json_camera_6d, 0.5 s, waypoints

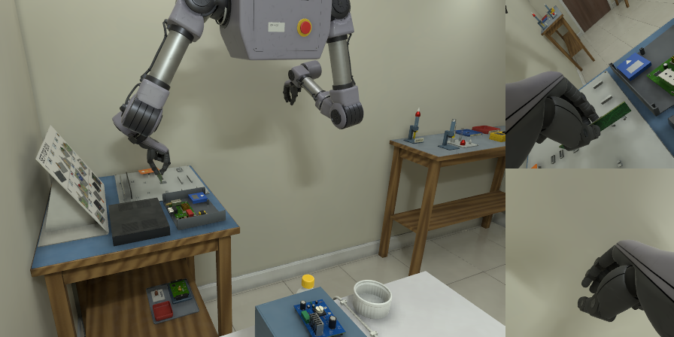R 173 -313 1664, -1 75 66, -47 -59 66, 14, tips 15 32 124, 22 62 125, 5 62 126, -11 41 66, -27 38 59. L -354 10 1356, -4 94 34, -91 10 -39, 2, tips 15 -37 124, 21 -54 126, 5 -54 125, -12 -42 57, -28 -39 51. Base. Camera 566, 1 -94 -34
{"right": {"position": [0.173, -0.313, 1.664], "rotation": [-0.883, 0.303, -0.358, -0.468, -0.590, 0.657], "gripper": 0.014, "thumb": [0.015, 0.032, 0.124], "index": [0.022, 0.062, 0.125], "middle": [0.005, 0.062, 0.126], "ring": [-0.011, 0.041, 0.066], "little": [-0.027, 0.038, 0.059]}, "left": {"position": [-0.354, 0.010, 1.356], "rotation": [0.404, 0.325, -0.855, -0.914, 0.103, -0.392], "gripper": 0.002, "thumb": [0.015, -0.037, 0.124], "index": [0.021, -0.054, 0.126], "middle": [0.005, -0.054, 0.125], "ring": [-0.012, -0.042, 0.057], "little": [-0.028, -0.039, 0.051]}, "base": [0.000, 0.000, 0.000]}

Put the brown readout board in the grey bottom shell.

{"right": {"position": [0.173, -0.313, 1.664], "rotation": [-0.884, 0.304, -0.357, -0.468, -0.591, 0.657], "gripper": 0.015, "thumb": [0.015, 0.032, 0.125], "index": [0.022, 0.062, 0.125], "middle": [0.005, 0.062, 0.126], "ring": [-0.011, 0.041, 0.067], "little": [-0.027, 0.038, 0.059]}, "left": {"position": [-0.249, 0.032, 1.288], "rotation": [0.420, 0.322, -0.848, -0.907, 0.130, -0.400], "gripper": 0.000, "thumb": [0.017, -0.052, 0.118], "index": [0.020, -0.045, 0.121], "middle": [0.005, -0.047, 0.121], "ring": [-0.012, -0.043, 0.056], "little": [-0.027, -0.039, 0.051]}, "base": [0.000, 0.000, 0.000]}
